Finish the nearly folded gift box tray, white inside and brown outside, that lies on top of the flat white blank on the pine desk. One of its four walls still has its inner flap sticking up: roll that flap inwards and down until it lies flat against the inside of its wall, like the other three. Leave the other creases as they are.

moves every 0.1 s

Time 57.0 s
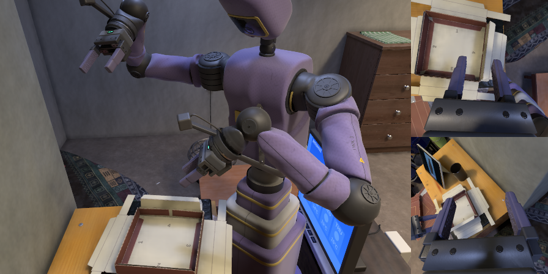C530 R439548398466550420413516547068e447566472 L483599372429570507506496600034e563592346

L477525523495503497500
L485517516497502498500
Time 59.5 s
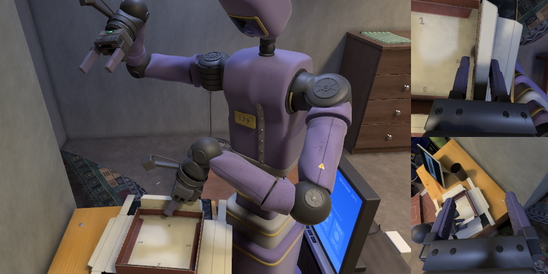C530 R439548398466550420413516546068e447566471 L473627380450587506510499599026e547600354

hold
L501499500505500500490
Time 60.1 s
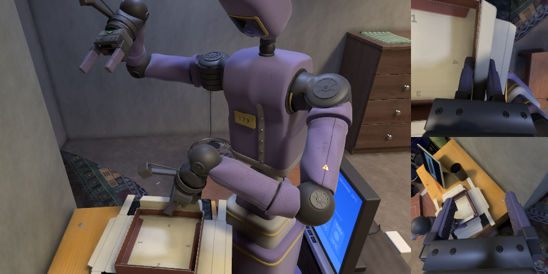C530 R439548398466550420413516546068e447566471 L473626379452585520510483598016e549600354

L502498500519499498500
L502498500519499498500
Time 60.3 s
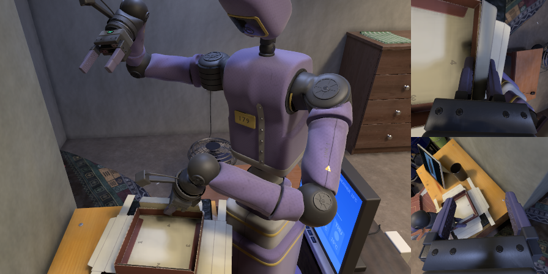C530 R439548398466550420413516546068e447566471 L473626379453581535509465593016e550601354

L501499499519500498500
L501499499519500498500
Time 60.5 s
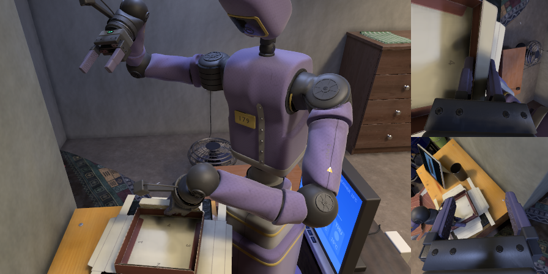C530 R439548398466550420413516546068e447566472 L473626379455576547508451587016e550602355

L501499500519500498500
L501499500517500498500
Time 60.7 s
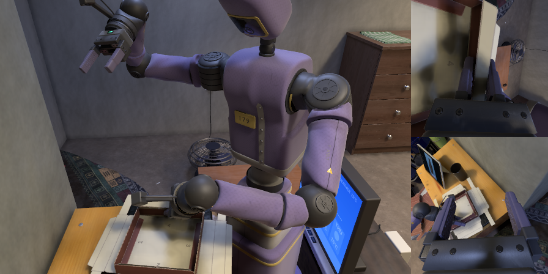C530 R439548398466550420413516546068e447566472 L473626379456569558508439579016e550603355

L501498500515500499500
L501494496509500499500
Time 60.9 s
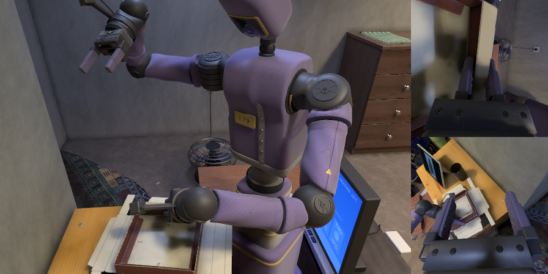C530 R439548398466550420413516547068e447566472 L473625379456562565507430571016e550604356

L501490491502500500506
L500484486497500501500
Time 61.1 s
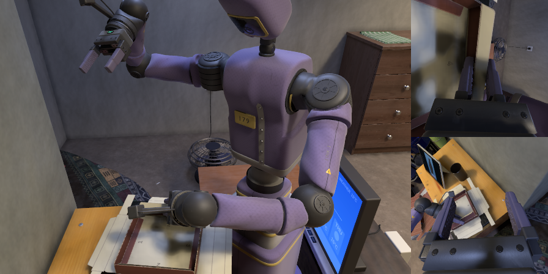C530 R439548398466550420413516547068e447566472 L473623377456560567507428569016e549603356

L500480484493500501500
L500479490488500501500
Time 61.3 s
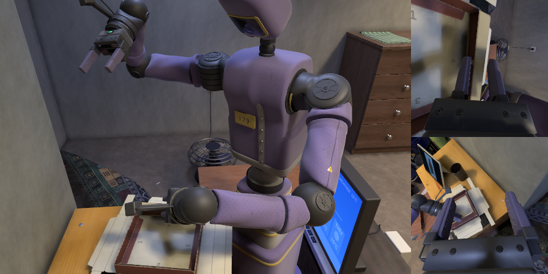C530 R439548398466550420413516546068e447566472 L473619373456563564508432573022e548600354

L501481499483500502500
L502486508481500503500
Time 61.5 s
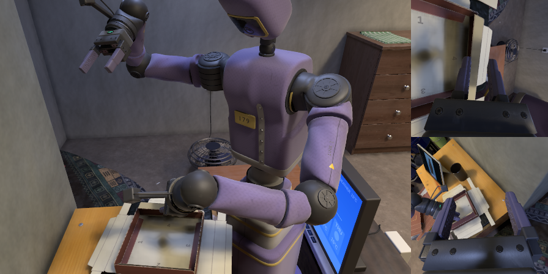C530 R439548398466550420413516546068e447566472 L472615373455570555508442581022e548597352

L503493514481500503500
L504500518481500502500
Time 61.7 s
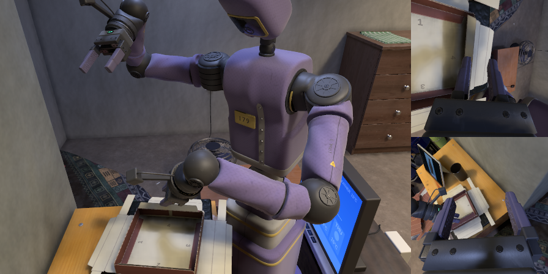C530 R439548398466550420413516546068e447566472 L473613375454577544509454589022e548595351

L504505517481500502500
L503510513482500502500
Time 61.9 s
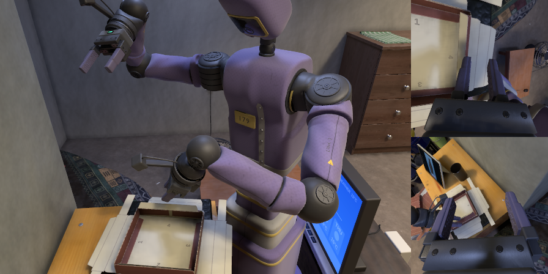C530 R439548398466550420413516546068e447566472 L473614379453581535509465593022e547595351

L502513508482500502500
L501514501481500503500
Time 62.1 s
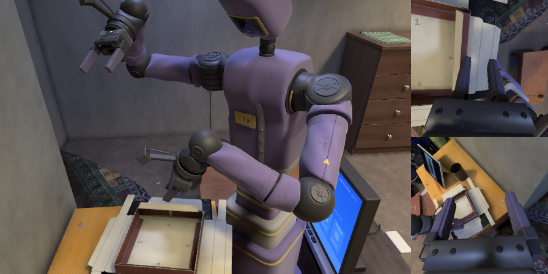C530 R439548398466550420413516547068e447566472 L473617381452585524509478597022e546595352

L501513496482500503500
L501511493489500501500
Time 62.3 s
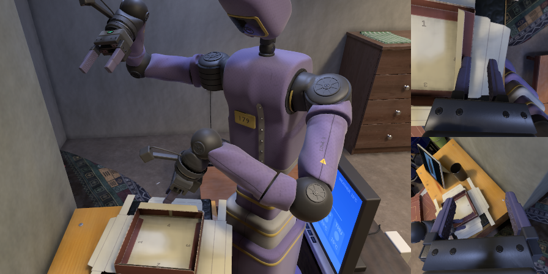C530 R439548398466550420413516547068e447566471 L473621380450586508510496599022e546596352

L501510491495500500500
L501511493
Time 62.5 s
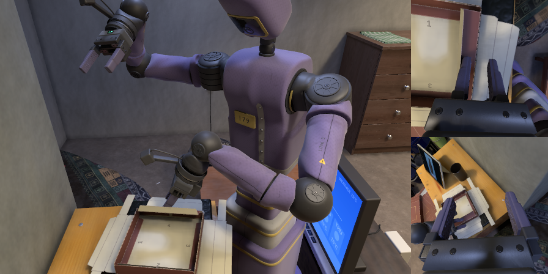C530 R439548398466550420413516547068e447566471 L473623378450587505510500600022e546596352

L501512496500500500492
L501511499
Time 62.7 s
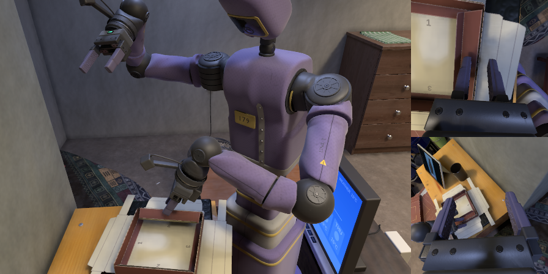C530 R439548398466550420413516546068e447566471 L473626377450587505510500600022e547597352

L502509501
L502505501
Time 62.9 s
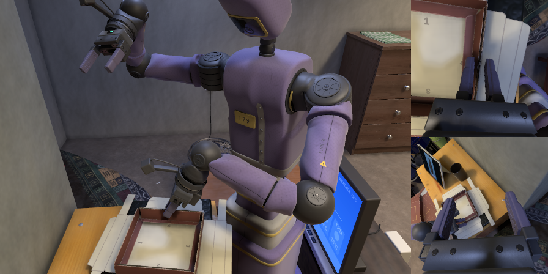C530 R439548398466550420413516546068e447566471 L473628377450587505510500600014e547598353

hold
hold
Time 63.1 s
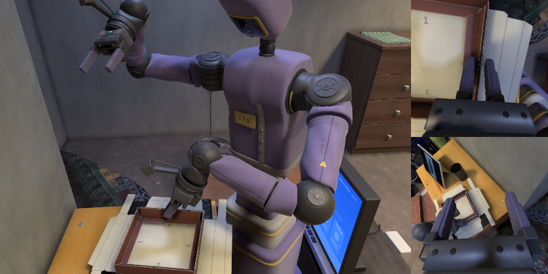C530 R439548398466550420413516546068e447566472 L473629378450587505510500600014e548598353

L501499501500500500493
hold
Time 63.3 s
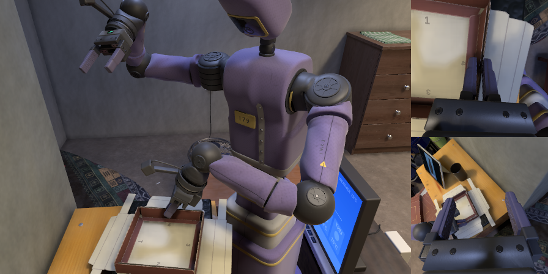C530 R439548398466550420413516547068e447566472 L473629378450587505510500600006e547598353

L501499500500500500497
hold
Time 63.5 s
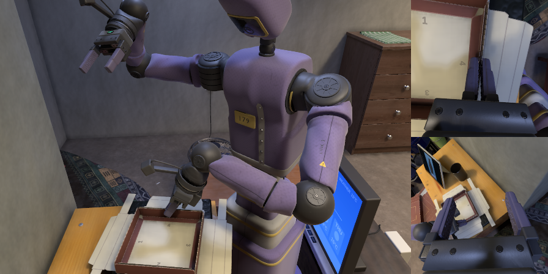C530 R439548398466550420413516547068e447566472 L473629378450587505510500600004e547598353

L502499500500500501503
hold
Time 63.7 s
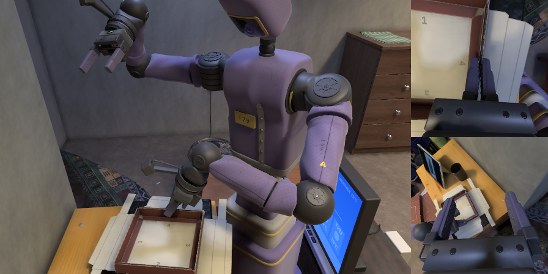C530 R439548398466550420413516547068e447566471 L473629378450586505510500600003e548598353

hold
hold
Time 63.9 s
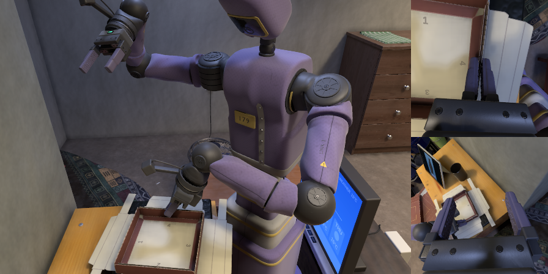C530 R439548398466550420413516546068e447566471 L473629378450586505510500600004e548598353

L501500500
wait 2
L501499500500500500516
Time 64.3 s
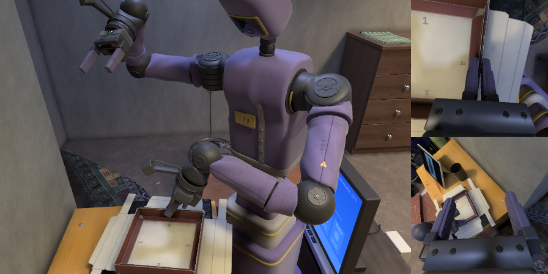C530 R439548398466550420413516546068e447566471 L473629378450586505510500600004e548598353

hold
hold
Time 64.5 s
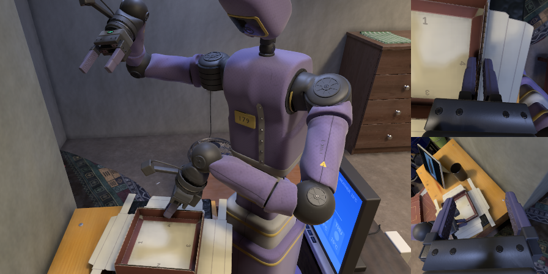C530 R439548398466550420413516547068e447566471 L473629378450586505510500600017e548598353

hold
L502500501
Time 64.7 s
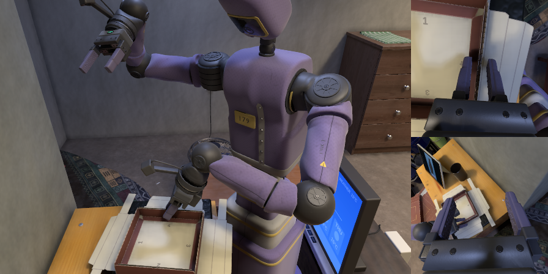C530 R439548398466550420413516546068e447566471 L473629378450586505510500600020e548598353

hold
L501495500
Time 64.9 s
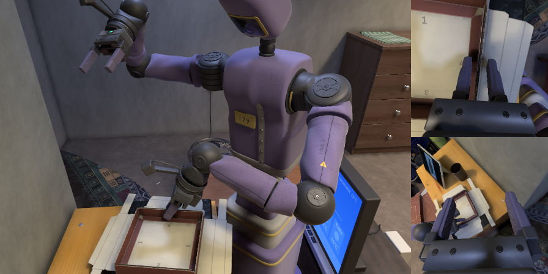C530 R439548398466550420413516546068e447566471 L473629378450587505510500600020e548598353

L501488500
L502478500500500501513
